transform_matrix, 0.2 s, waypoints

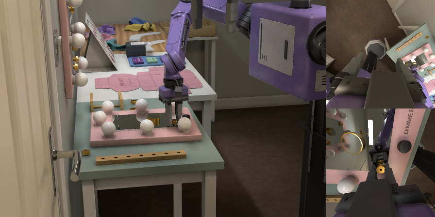R 361 -273 51, 0 0 -100, -100 -2 0, 24. L 420 180 454, 0 0 -100, 46 -89 0, 94. Base. Camera 968 1364 662, -31 -90 -31, -94 33 -2
right matrix: 0.019 -1.000 -0.001 0.361 -1.000 -0.019 -0.002 -0.273 0.002 0.001 -1.000 0.051; gripper: 0.024
left matrix: 0.886 0.463 0.001 0.420 0.463 -0.886 -0.003 0.180 0.000 0.003 -1.000 0.454; gripper: 0.094
base: 0.000 0.000 0.000

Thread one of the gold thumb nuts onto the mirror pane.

right matrix: 0.013 -1.000 -0.001 0.361 -1.000 -0.013 -0.002 -0.273 0.002 0.001 -1.000 0.050; gripper: 0.000
left matrix: 0.886 0.463 0.002 0.420 0.463 -0.886 -0.003 0.180 0.000 0.003 -1.000 0.454
